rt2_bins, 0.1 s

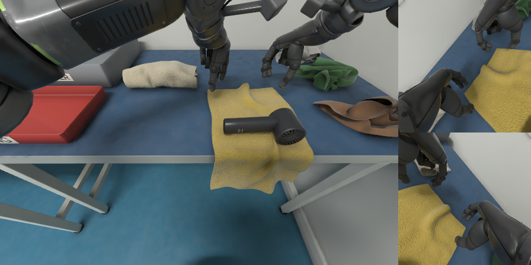R 711 -215 838, 0 0 -100, 94 35 0, 48, tips 15 15 125, 24 78 125, 6 78 125, -10 40 66, -21 39 60. L 699 -48 837, 0 0 -100, -94 34 0, 48, tips 15 -15 125, 24 -79 126, 6 -78 126, -10 -40 66, -22 -39 60. Base. Head 0 20. Camera 333 -1 1033, 66 0 -75, 0 -100 0

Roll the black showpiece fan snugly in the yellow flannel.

0 128 128 126 128 128 127 126 128 128 128 128 128 128 128 128 128 128 128 128 128 128 128 128 128 126 128 128 128 126 128 128 128 128 128 128 128 128 128 128 128 128 128 128 128 128 128 128 128 128
